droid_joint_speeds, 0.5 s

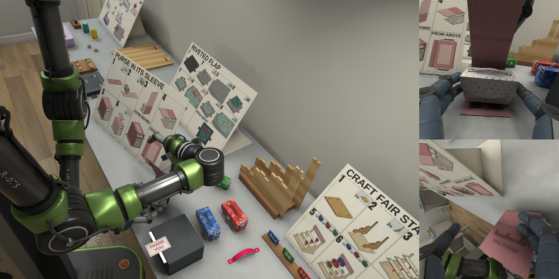R joints -24 4 88 80 -103 89, 335 102 1023, -38 51 -77, 46 -62 -64, 100, tips 0 -59 146, 12 58 147, -12 58 147. L joints -91 -1 48 -89 -87 -135, 296 41 899, 80 60 -7, 60 -80 0, 87, tips 0 52 145, 12 -53 147, -12 -52 147. Torso joints 807. Base. Camera 325 -553 1725, 17 71 -69, 98 -15 9

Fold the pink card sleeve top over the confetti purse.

[0.03, -0.15, 0.10, -0.01, -0.03, -0.06, 0.21, 0.000, 0.000, 0.000, 0.000, 0.000, 0.000, 0.000, 0.000, 0.000, 0.00, 0.00, 0.00, 0.00, 0.00, 0.00, 0.42, 0.000, 0.000, 0.000, 0.000, 0.000, 0.000, 0.000, 0.000, 0.000, 0.000, 0.000, 0.000, 0.000]
